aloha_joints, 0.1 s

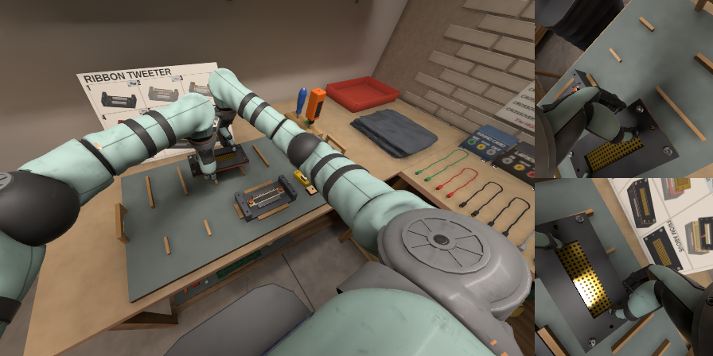R joints 71 30 -28 58 101 -135 64, 590 -203 96, -58 -11 -81, 80 15 -59, 25, tips 13 20 105, 18 59 105, 3 58 105. L joints 99 6 -75 50 123 -105 -79, 543 -91 95, 59 5 -81, 80 7 59, 26, tips 13 -20 105, 18 -59 105, 3 -58 105. Torso joints 236. Base. Camera 136 -43 516, 52 -37 -77, -51 -86 7
[1.720, 0.105, -1.307, 0.876, 2.139, -1.836, -1.372, 0.32, 0.013, -0.020, 0.105, 0.018, -0.059, 0.105, 0.003, -0.058, 0.105, 1.246, 0.530, -0.496, 1.012, 1.758, -2.348, 1.126, 0.32, 0.013, 0.020, 0.105, 0.018, 0.059, 0.105, 0.003, 0.058, 0.105, 0.236, 0.000, 0.000, 0.000]

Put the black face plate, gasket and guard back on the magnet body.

[1.738, 0.111, -1.327, 1.053, 2.157, -1.825, -1.188, 0.14, 0.013, -0.023, 0.104, 0.017, -0.054, 0.104, 0.003, -0.059, 0.105, 1.123, 0.676, -0.515, 1.319, 1.967, -2.461, 1.317, 0.29, 0.013, 0.021, 0.105, 0.018, 0.055, 0.104, 0.003, 0.059, 0.105, 0.236, 0.000, 0.000, 0.000]
